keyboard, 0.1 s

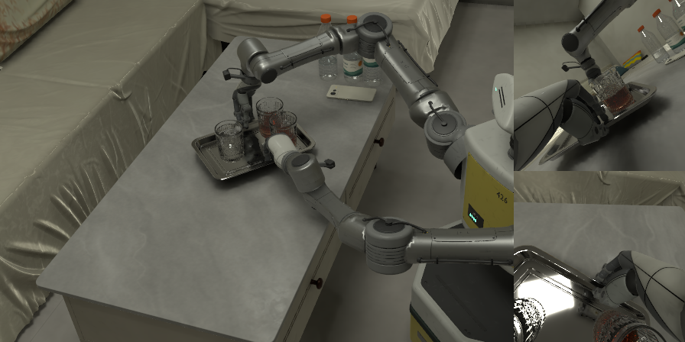R -159 1256 1819, 6 89 -46, -39 44 81, 0, tips 19 51 132, 26 67 135, 6 66 135, -12 67 130. L -71 1255 1649, -27 79 55, 33 62 -71, 4, tips 16 -34 134, 25 -54 134, 6 -55 133, -11 -53 130. Camera 1754, -6 62 78, 99 10 0

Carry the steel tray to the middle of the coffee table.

R> d1 f4 w2 L> f4 w2 x4
